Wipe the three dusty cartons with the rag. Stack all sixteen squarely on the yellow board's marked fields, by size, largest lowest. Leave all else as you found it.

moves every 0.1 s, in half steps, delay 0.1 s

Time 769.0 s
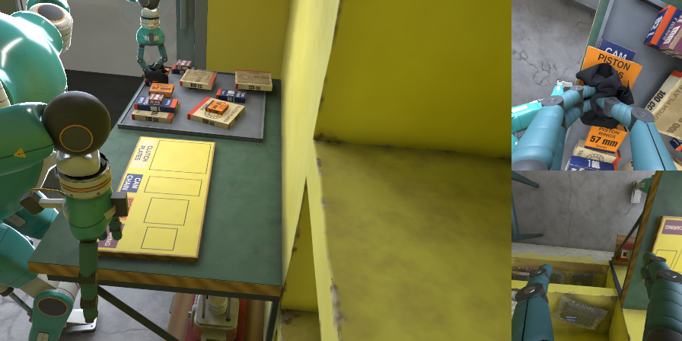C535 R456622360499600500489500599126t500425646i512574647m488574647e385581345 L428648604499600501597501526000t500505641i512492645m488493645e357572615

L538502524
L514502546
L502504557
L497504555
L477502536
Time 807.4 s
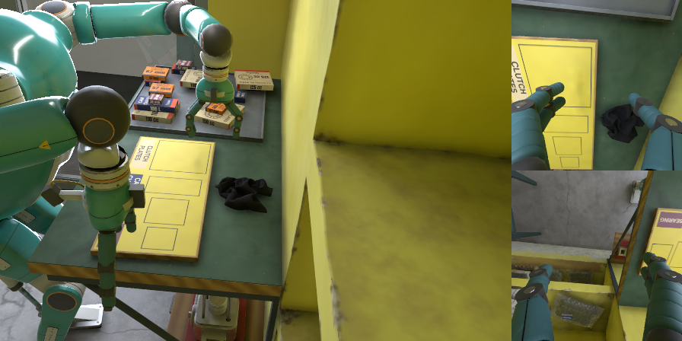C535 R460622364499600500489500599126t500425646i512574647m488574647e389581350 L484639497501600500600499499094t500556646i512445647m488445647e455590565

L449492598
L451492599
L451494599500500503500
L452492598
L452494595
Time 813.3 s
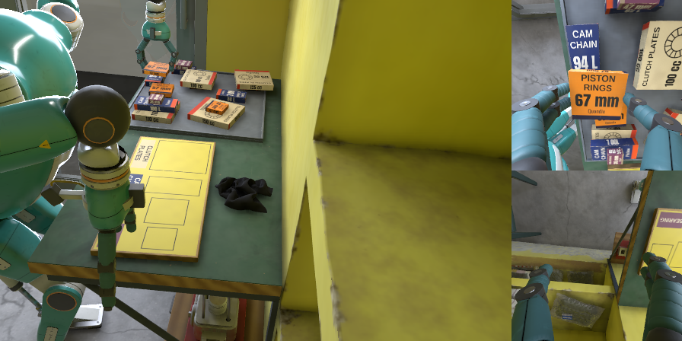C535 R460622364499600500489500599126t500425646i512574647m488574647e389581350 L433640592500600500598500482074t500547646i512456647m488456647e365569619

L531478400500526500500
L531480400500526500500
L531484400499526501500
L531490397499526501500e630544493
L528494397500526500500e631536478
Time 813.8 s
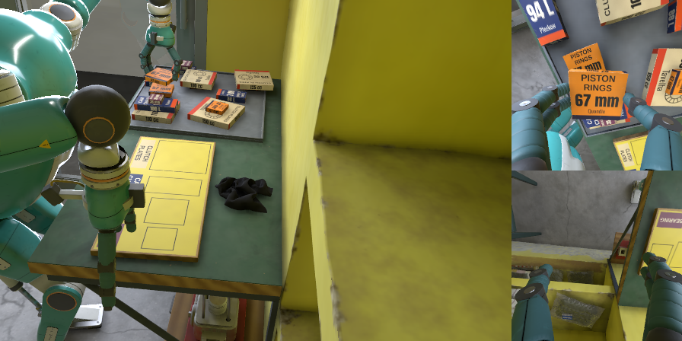C535 R460622365499600500489500599126t500425646i512574647m488574647e389581350 L441635564500600500591500459074t500547646i512456647m488456647e394580622

L524498396500528500500e629534465
L519500395500528500500e626530451
L518498393499526499500e620522437
L518500396497526500500e608518426
L519506395499526501500e602518418
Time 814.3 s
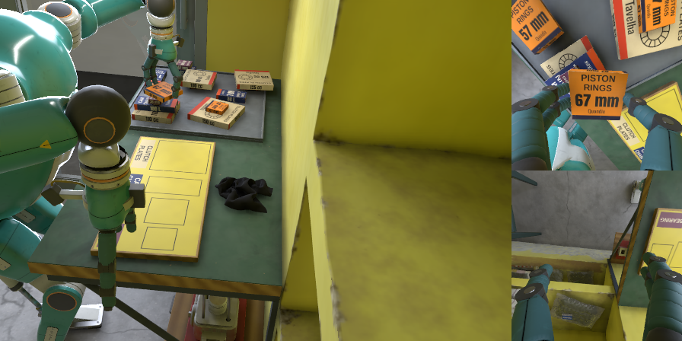C535 R460622364499600500489500599126t500425646i512574647m488574647e389581350 L447635536500600500578500437074t500547646i512456647m488456646e428587607

L518510393500526500500e595518408
L519510395499528499500e579512407
L518514396499528499500
L518514396499526499500
L518514396500526500500
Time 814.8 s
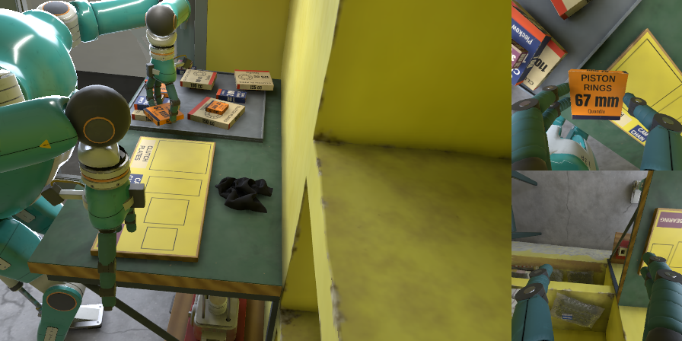C535 R460622364499600500489500599126t500425646i512574647m488574647e389581350 L452638507500600500560500420074t500547646i512456647m488456647e449591581

L519514395500526500500
L518514396499526499500
L518514396499526499500
L520514398499526499500
L521514396499528499500
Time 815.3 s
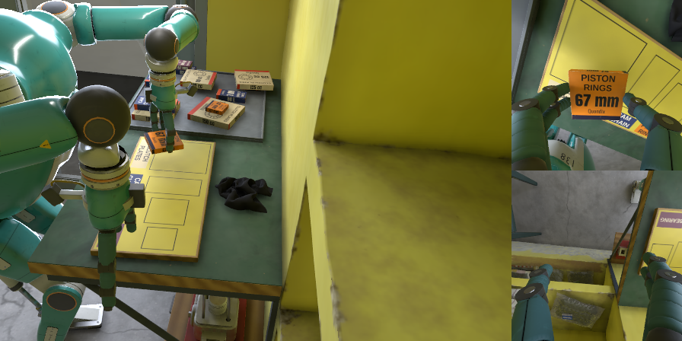C535 R460622365499600500489500599126t500425646i512574647m488574647e389581350 L458642479499600501538501407074t500547646i512456647m488456647e458593552

L521516396499528499500
L519516395499526499500
L521516396499526499500
L521516396499526499500
L518516405499524499500
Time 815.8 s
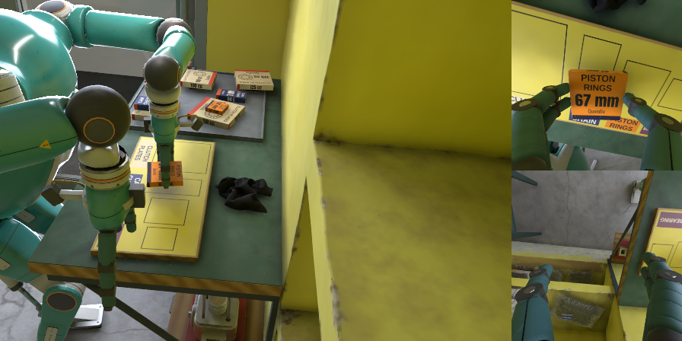C535 R460622364499600500489500599126t500425646i512574647m488574647e389581350 L463647451499600501514501401074t500547646i512456647m488456647e455594524

L517514417497522497500
L515512437497516497500
L510510457499510499500
L506508476499506499500
L504504490
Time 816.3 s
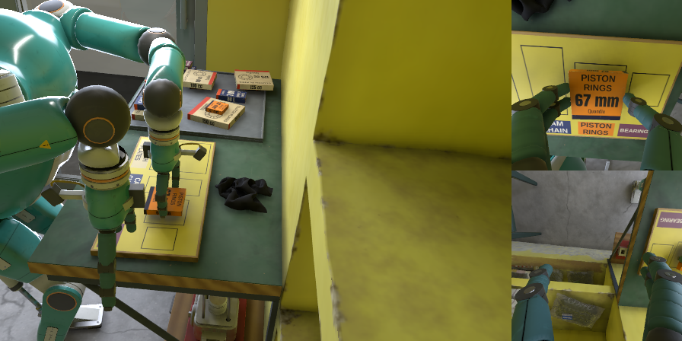C535 R460622364499600500489500599126t500425646i512574647m488574647e389581350 L466650435500600501500501400074t500547646i512456647m488456647e449595507

hold
hold
hold
hold
L500512503
L503524506
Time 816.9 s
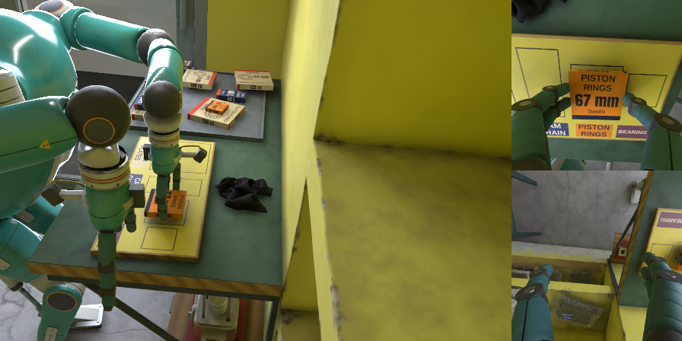C535 R460622364499600500489500599126t500425646i512574647m488574647e389581350 L466650435500600500500500400074t500547646i512456647m488456646e449596508

L503522506
L500514503
hold
hold
hold
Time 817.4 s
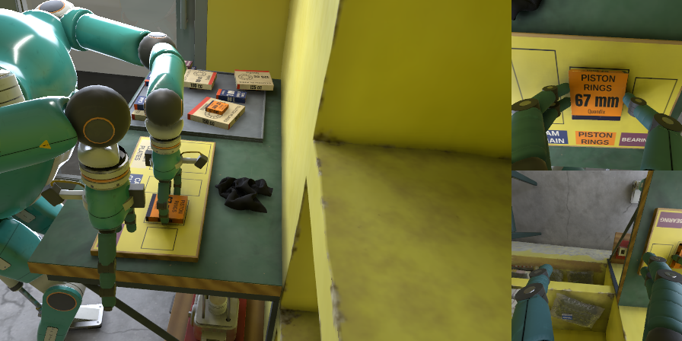C535 R460622364499600500489500599126t500425646i512574647m488574647e389581350 L467654436500600500500500400074t500547645i512456647m488456646e449597509

Lt500486498i500511499m500511499
Lt500495500i500504500m500504500
Lt500501500i500499500m500499500
L500500500500502500500t500502500i500498500m500498500
Lt500503500i500497500m500497500
Lt500504500i500496500m500496500
Lt500507500i500492500m500492500
Lt500505500i500494500
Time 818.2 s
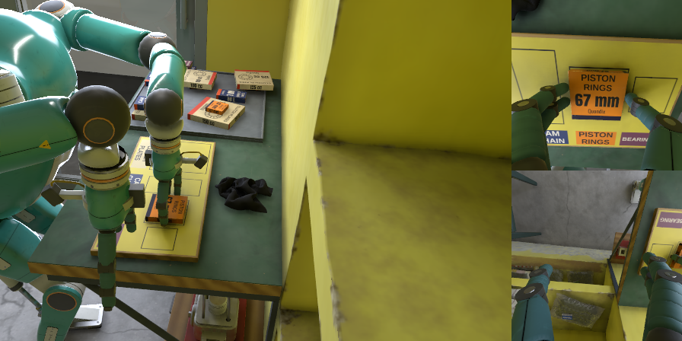C535 R460622364499600500489500599126t500425646i512574647m488574647e389581350 L467654436500600500499500400085t500552646i512450647m488451647e450598509

hold
hold
Li500499500
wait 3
L500496500
L500488500
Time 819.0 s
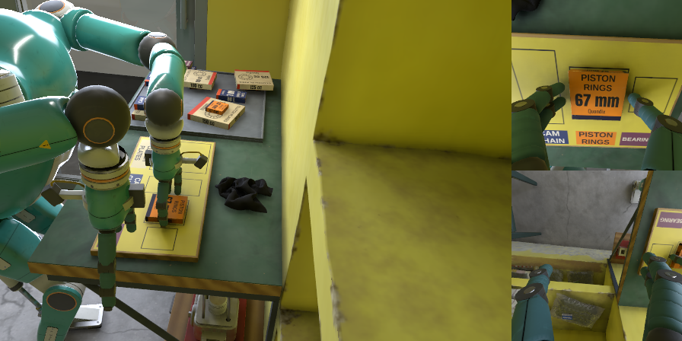C535 R460622364499600500489500599126t500425646i512574647m488574647e389581350 L467654436500600500499500400092t500555645i512446647m488446647e449597509

L500478503
L496464516
L493456534
L489462567
L483474594
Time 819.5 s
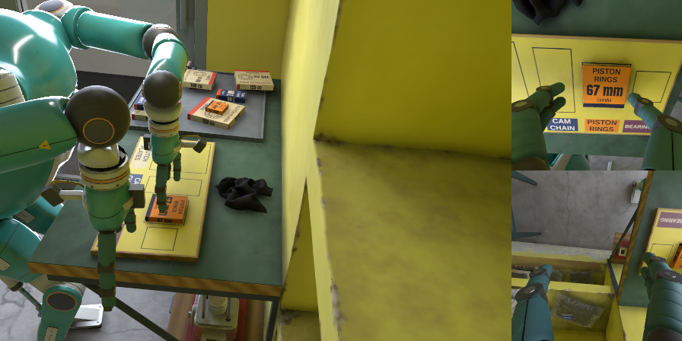C535 R460622364500600500489500599126t500425646i512574647m488574647e389581350 L465645444501600500499500400092t500555645i512446647m488446647e453593517

L479482607500498503500
L479484610
L479488610
L479488610
L479488610
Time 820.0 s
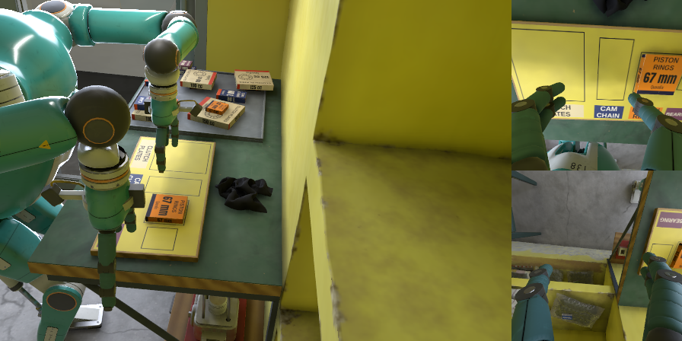C535 R460622364499600500489500599126t500425646i512574647m488574647e389581350 L460641470501600499500499400092t500555645i512446647m488446647e458592541

L479488610
L478490611
L478490608
L479490610
L481488611
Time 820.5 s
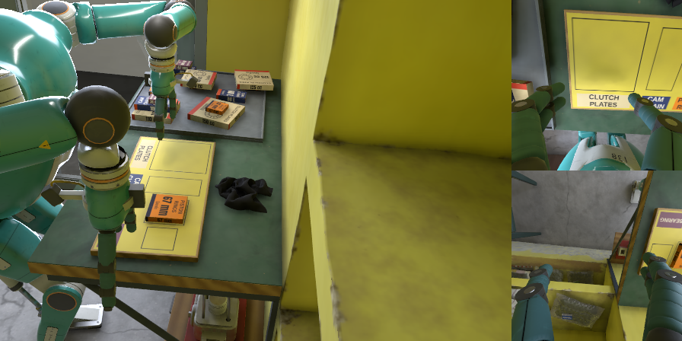C535 R460622364499600500489500599126t500425646i512574647m488574647e389581350 L454638502501600499500499400092t500555645i512446647m488446647e452592576

L481490608
L481492608
L481494608e424490599
L482496609e411484595
L481498608
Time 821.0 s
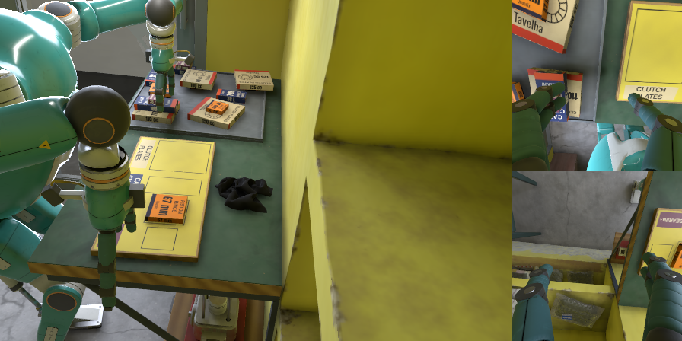C535 R460622364500600500489500599126t500425646i512574647m488574647e389581350 L448636532501600500500500400092t500555645i512446647m488446647e432590604

L479500610
L479504610
L481506608
L478506608
L473508604
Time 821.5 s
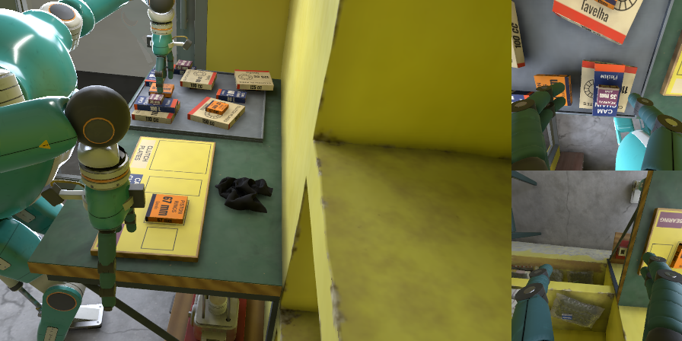C535 R460622364499600500489500599126t500425646i512574647m488574647e389580350 L442637562500600500500500400092t500555645i512446647m488446647e398583622

L474516589500498500500
L479526569
L486528547
L492524529
L496514513
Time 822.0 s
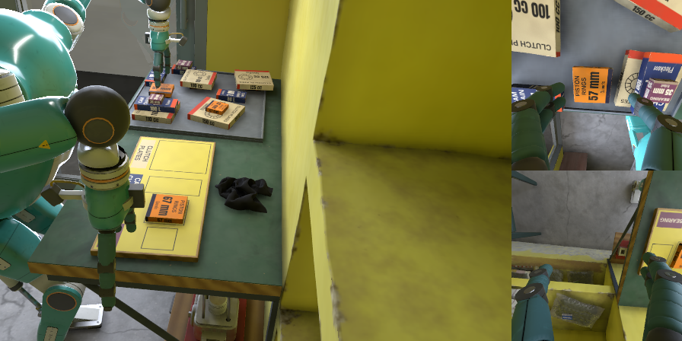C535 R460622364500600500489500599126t500425646i512574647m488574647e389580350 L437643578500600500500500400092t500555645i512446647m488446647e378573622

hold
hold
hold
hold
L501510501t500497500i500501500m500502500
L503522503t500491500i500506500m500506500
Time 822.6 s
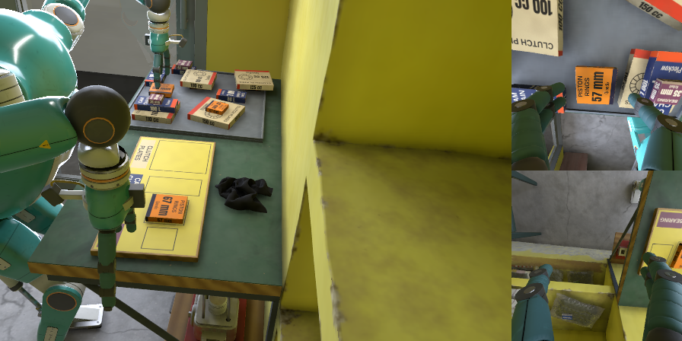C535 R460622364499600500489500599126t500425646i512574647m488574647e389580350 L437644579500600500501500400092t500555645i512446647m488446647e377573622

L503530503t500497500i500502500m500502500
L503534503500498500500t500491500i500507500m500507500
L501528501t500502500i500499500m500499500
L500520500i500499500m500499500
hold
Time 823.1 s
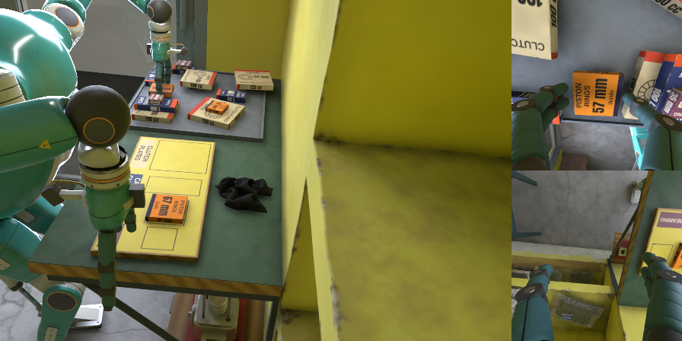C535 R460622364499600500489500599126t500425646i512574647m488574647e389580350 L438651579500600500501500400083t500550646i512450647m488450647e379575623

Lm500499500
L500500500t500501500
hold
Lt500495500i500504500m500504500
Lt500488500i500512500m500512500
Lm500512500
Lt500492500i500511500m500511500
Lt500506500i500500499m500501500
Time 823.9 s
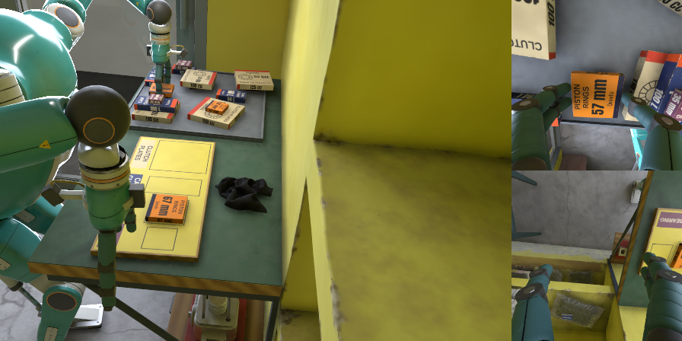C535 R460622364499600500489500599126t500425646i512574647m488574647e389580350 L438652579500600500501500400069t500543646i512457647m488457647e379575623

Lt500498500i500504500m500504500
Lt500490499i500508499m500509499
Lt500484498i500513498m500513498
hold
Lt500481497i500516498m500517498
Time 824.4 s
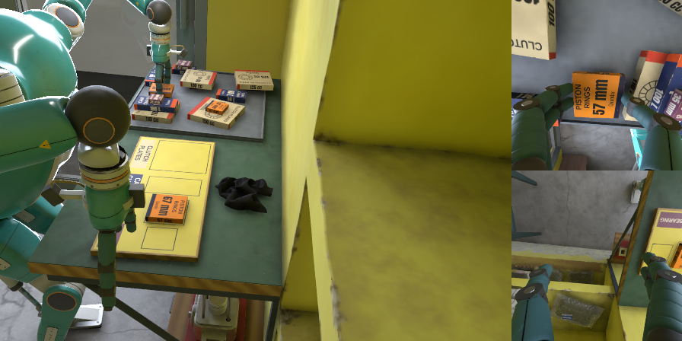C535 R460622364499600500489500599126t500425646i512574647m488574647e389580350 L438652579500600500501500400066t500544645i512461646m488461646e379575623

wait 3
L500498500
L500496500
L501486499
L503472494
L506456479500494500500
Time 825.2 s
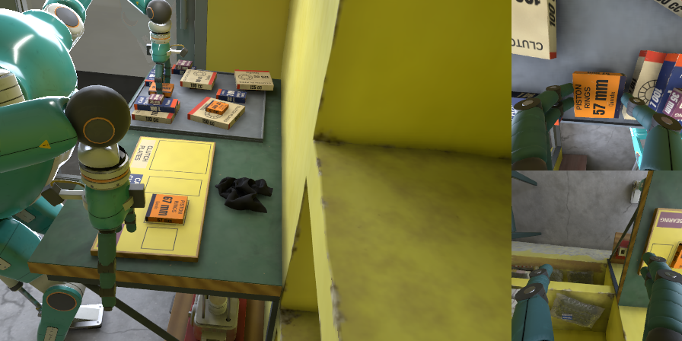C535 R460622364499600500489500599126t500425646i512574647m488574647e389580350 L438650579500600500501500400066t500544645i512461646m488461646e379575622

L510446460500486500500
L516446436500480500500
L521450416500474503500e603542495
L524468402500470503500
L524484393500468500500
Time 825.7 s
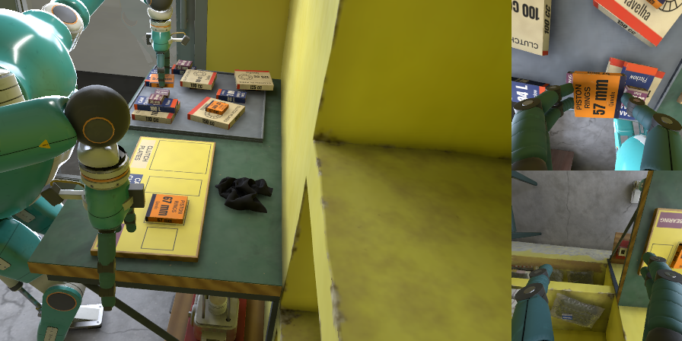C535 R460622365499600500489500599126t500425646i512574647m488574647e389581350 L442636563500600500518500402066t500544645i512461646m488461646e400583621

L521496390500466500500
L519498392500464500500
L521500390500464500500e618516421
L519502392500466500500e605508412
L518504391500466500500e593504407
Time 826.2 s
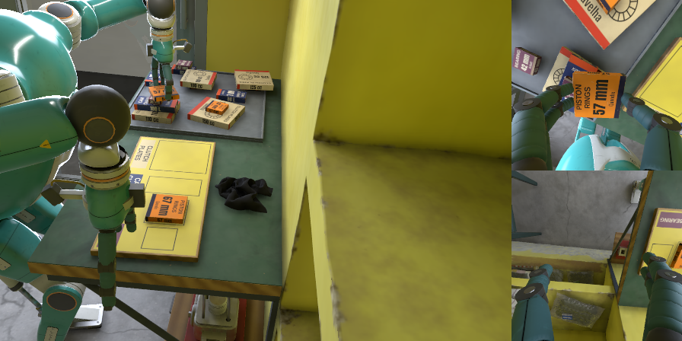C535 R460622365499600500489500599126t500425646i512574647m488574647e389581350 L448635534500600501548501412066t500544645i512461646m488461646e434590602

L518508391497466500500e579504404
L519510392499466499500
L519510392499466499500
L519510392499466499500
L519510392499466499500
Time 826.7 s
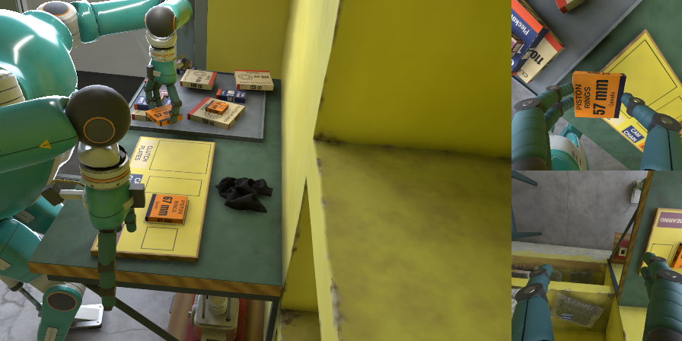C535 R460622364499600500489500599126t500425646i512574647m488574647e389581350 L453637504500600500573500432066t500544645i512461646m488461646e452591575

L521510390499466499500
L519510392499466499500
L519510392499468499500
L519510392499468499500
L521512393499466499500
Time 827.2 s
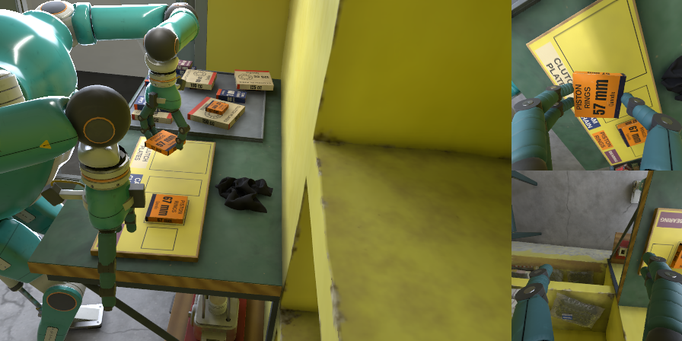C535 R460622364499600500489500599126t500425646i512574647m488574647e389581350 L459640474500600500591501458066t500544645i512461646m488461646e458591545

L521512393499466499500
L521514393499468499500
L521514396499468499500
L518514407499470499500
L515512423499476499500
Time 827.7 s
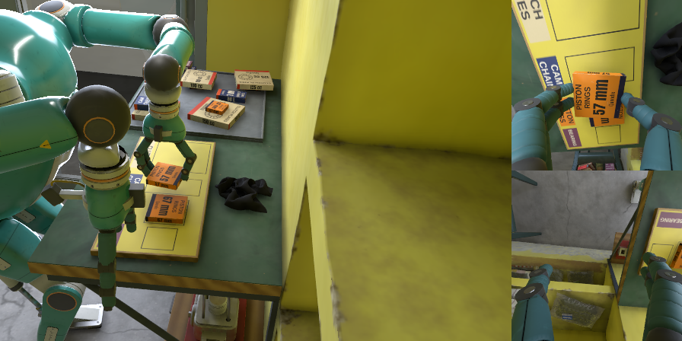C535 R460622364499600500489500599126t500425646i512574647m488574647e389581350 L464644446499600501599501488066t500544645i512461646m488461646e453591517

L511510444499484499500
L507508463499490499500
L505504483
L503502497499498499500
hold
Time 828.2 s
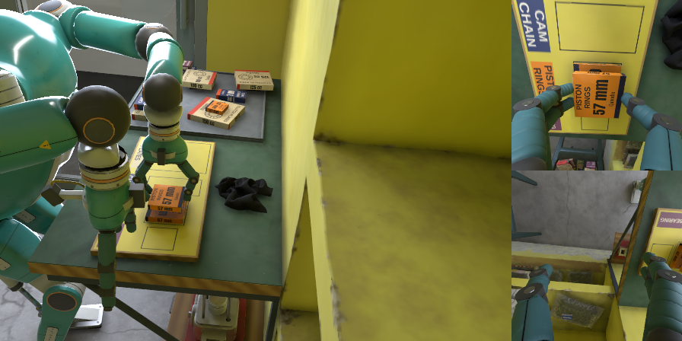C535 R460622364499600500489500599126t500425646i512574647m488574647e389581350 L466646435500600501600500499066t500544645i512461646m488461646e448592507

L500500500499500499500
hold
hold
hold
L497514503
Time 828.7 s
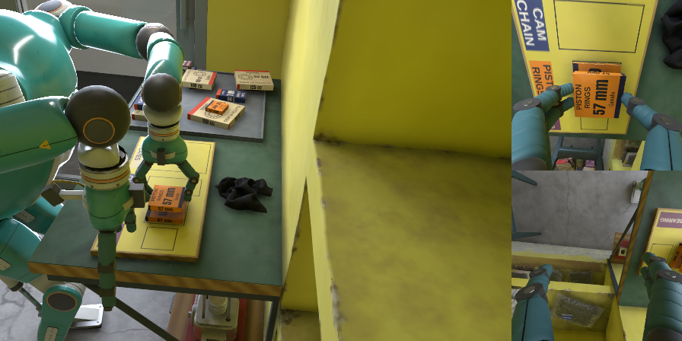C535 R460622364499600500489500599126t500425646i512574647m488574647e389581350 L466646435500600500600500500066t500544645i512461646m488461646e449592507

L496526504
L497526503
L499514501
L497508500
L500502500
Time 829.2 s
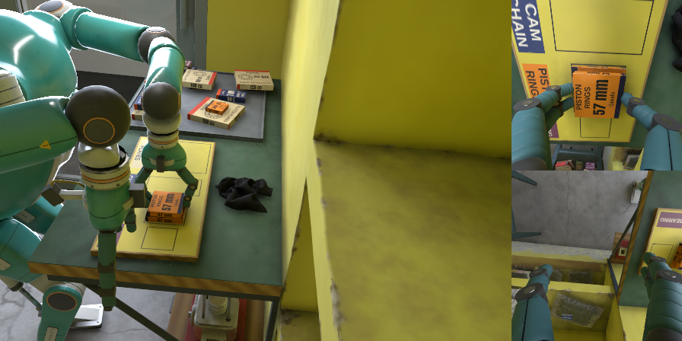C535 R460622364499600500489500599126t500425646i512574647m488574647e389581350 L465651436500600500600500500066t500544645i512461646m488461646e449594508

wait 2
Lt500486499i500511499m500512499
Lt500495500i500504500m500504500
Lt500501500i500499500m500499500
Lt500502500i500498500m500498500
Lt500503500i500497500m500497500
Lt500504500i500496500m500496500
L500500500500498500500t500508500i500491500m500490500
Lt500504500m500492500
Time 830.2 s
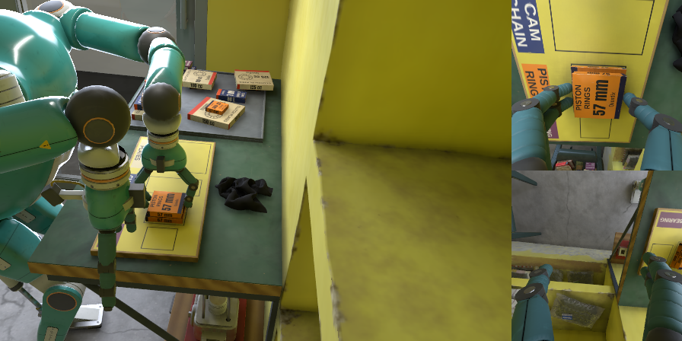C535 R460622364499600500489500599126t500425646i512574647m488574647e389581350 L466651436500600500600500500077t500550645i512456646m488456647e449594508

hold
Lt500499500i500498500
hold
L500498500
L500496500
L500488500
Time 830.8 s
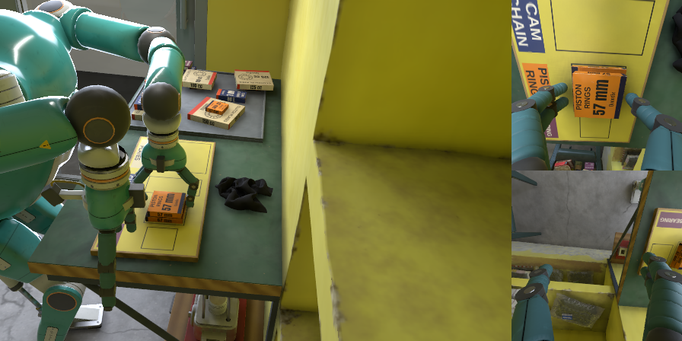C535 R460622364499600500489500599126t500425646i512574647m488574647e389581350 L466651436500600500600500501084t500551645i512450646m488450647e449594508

L500478503
L503464514500502500500
L505456532
L510466565500506500500
L516482591501508501500
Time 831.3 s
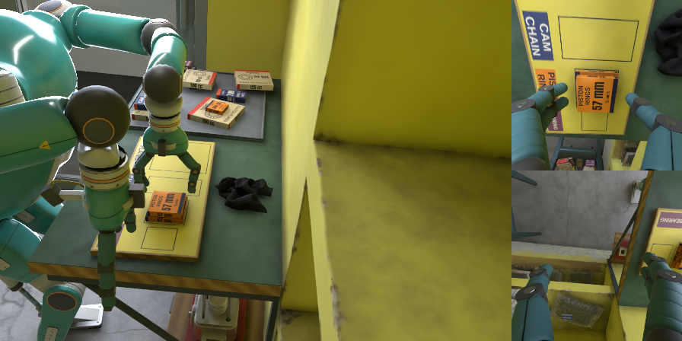C535 R460622364500600500489500599126t500425646i512574647m488574647e389581350 L467642443501600500600499498084t500551645i512450646m488450647e453589516

L517490604501508501500
L516494606500508503500
L516496606500508503500
L517496607501508501500
L517498607501510501500
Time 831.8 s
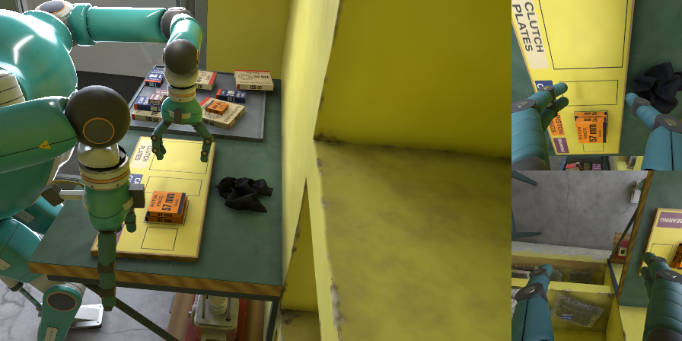C535 R460622364499600500489500599126t500425646i512574647m488574647e389581350 L471640472500600500600500491084t500551645i512450646m488450647e458590545

L517498607501510501500
L519498606501508501500
L519498606500508500500
L517500604500508500500
L516500606501508501500
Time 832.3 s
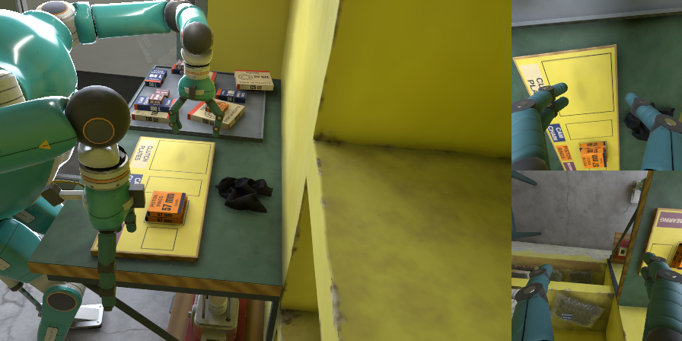C535 R460622364500600500489500599126t500425646i512574647m488574647e389581350 L476640501500600499598500482084t500551645i512450646m488450647e453591571

L517500607501508501500
L517502607500508500500
L519502606500508500500
L519502606501510501500
L519504606503510500500e454492561
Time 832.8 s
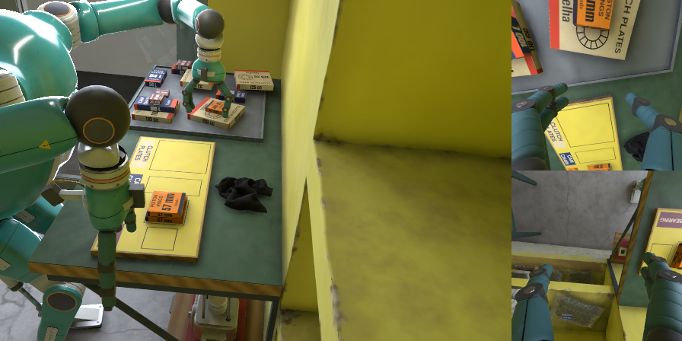C535 R460622365500600500489500599126t500425646i512574647m488574647e389581350 L481640530500600499597500474084t500551645i512450646m488450647e442592593

L517506604501508499500
L516506591500506500500
L512508577500506500500
L510506553
L505506535500502500500
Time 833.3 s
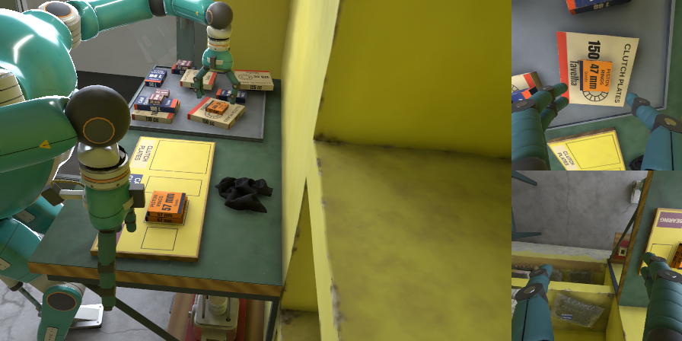C535 R460622365499600500489500599126t500425646i512574647m488574647e389581350 L484642552500600500595500469084t500551645i512450646m488450647e432591605

L502504516
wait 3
L500500500
hold
hold
L501510501t500494500i500505500m500505500
L501522501
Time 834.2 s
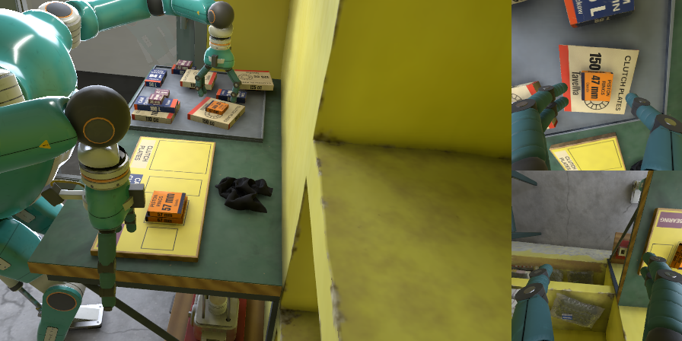C535 R460622364499600500489500599126t500425646i512574647m488574647e389580350 L484643554500600500595500468083t500551645i512451646m488451647e431592606

L501532501i500505500m500505500
L500534500i500504500m500504500
L500528500
L500518500t500504500i500501500m500501500
L500510500t500498500i500504500m500504500
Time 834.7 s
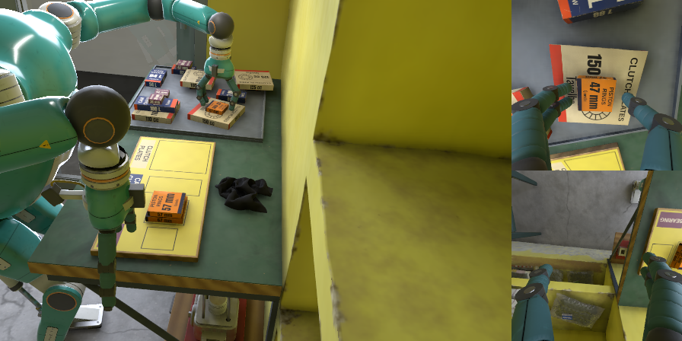C535 R460622364499600500489500599126t500425646i512574647m488574647e389580350 L485651554500600500595500468073t500546645i512456646m488456647e431595606

Lt500498500i500501500m500501500
Lt500495500i500504500m500504500
Lt500499500i500499500m500499500
Lt500496500i500504500m500504500
Lt500489500i500512500m500512500
Lt500488500
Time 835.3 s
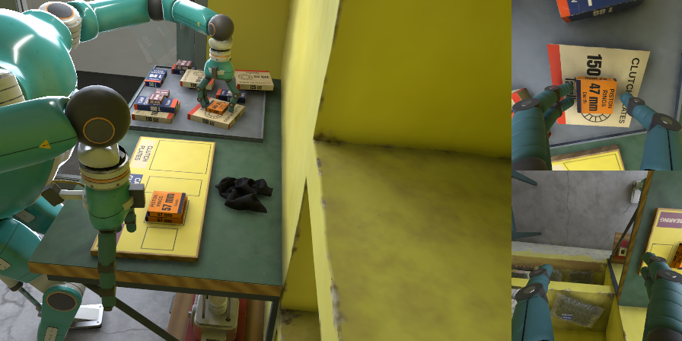C535 R460622364499600500489500599126t500425646i512574647m488574647e389580350 L485651554500600500595500468066t500543646i512460646m488460647e431595606

Lt500492500i500506500m500506500
Lt500495499i500503499m500503499
Lt500488497i500508498m500508498
Lt500482495i500513497m500513497
Lt500483496
Lt500482496i500515497m500515497
hold
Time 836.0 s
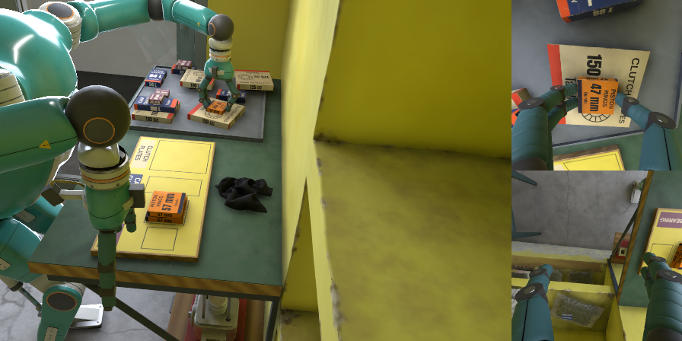C535 R460622364499600500489500599126t500425646i512574647m488574647e389580350 L485651554500600500595500468051t500534645i512467646m488467646e431595606

L500498500
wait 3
L500498500
L501486499
L503476491
L509474470500494500500
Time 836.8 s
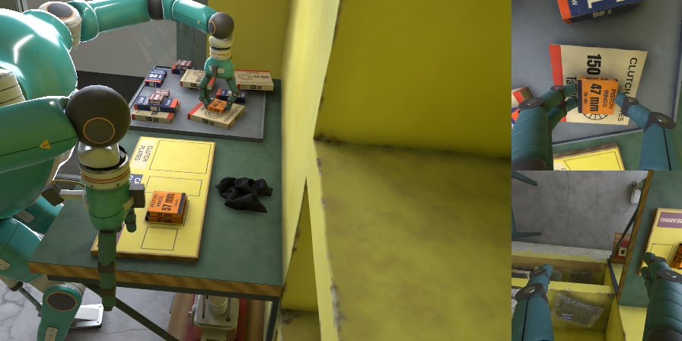C535 R460622365499600500489500599126t500425646i512574647m488574647e389581350 L485649554500600500595500468051t500534645i512467646m488467646e431595606

L521478446500490500500
L530484421501486501500
L534492406501482499500
L535498401501480499500e557498422
L537502400500480500500e554496413
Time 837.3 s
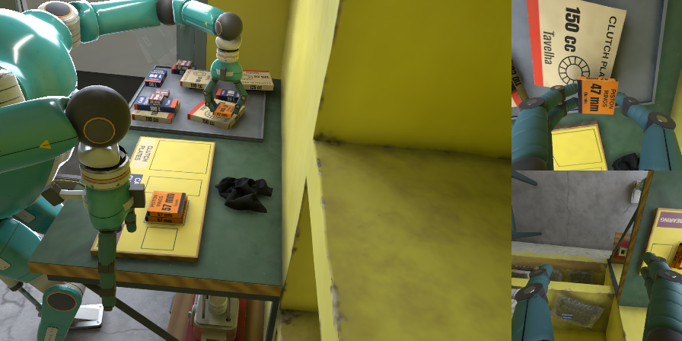C535 R460622364499600500489500599126t500425646i512574647m488574647e389581350 L493645533500600500598500482051t500534645i512467646m488467646e445594589

L538510401500482500500
L535522407500482497500
L529530420500484497500
L523530434499488499500
L516526454499492499500
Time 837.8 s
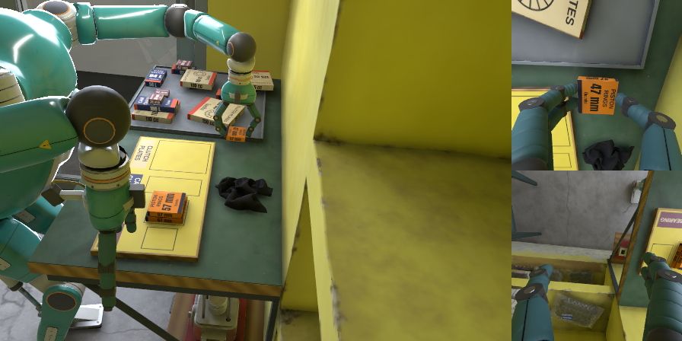C535 R460622364499600500489500599126t500425646i512574647m488574647e389580350 L501651509500600500600500497051t500534645i512467646m488467646e455597567

L509520473500494500500
L505510489
L503504497499500499500
L500500500
hold
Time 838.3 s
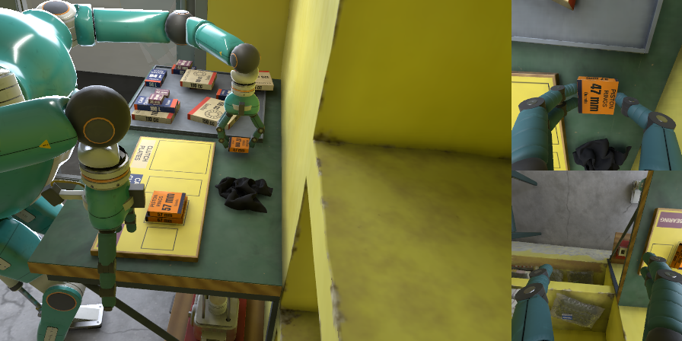C535 R460622364499600500489500599126t500425646i512574647m488574647e389580350 L503654506500600500600500500051t500534645i512467646m488467646e456598564

hold
hold
L499514501
L497526500500498500500
L497524500
L500514500
